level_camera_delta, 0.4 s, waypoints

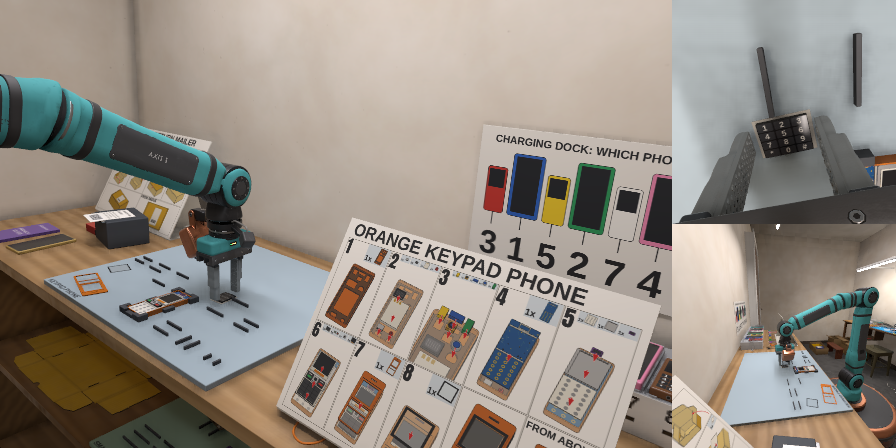R -208 462 1047, 0 100 0, -58 0 -82, 47. Base. Camera 496, 1 28 96, 100 -5 0

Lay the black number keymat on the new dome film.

R500507500 B500500500
